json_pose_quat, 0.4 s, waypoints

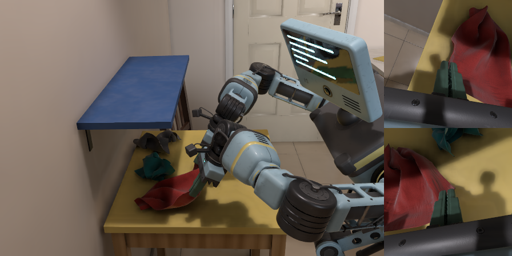R 635 -44 85, 50 1 -86, -15 -98 -10, 2. L 639 130 83, 51 0 -86, 15 -98 8, 2. Base. Camera 563 1013 715, 7 -90 -44, -100 -6 -5
{"right": {"position": [0.635, -0.044, 0.085], "rotation": [0.029, -0.961, 0.084, -0.260], "gripper": 0.002}, "left": {"position": [0.639, 0.130, 0.083], "rotation": [0.021, 0.961, 0.084, 0.262], "gripper": 0.002}, "base": [0.000, 0.000, 0.000]}

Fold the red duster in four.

{"right": {"position": [0.600, -0.061, 0.129], "rotation": [0.047, -0.944, 0.136, -0.297], "gripper": 0.003}, "left": {"position": [0.602, 0.122, 0.128], "rotation": [0.042, 0.944, 0.134, 0.300], "gripper": 0.003}}
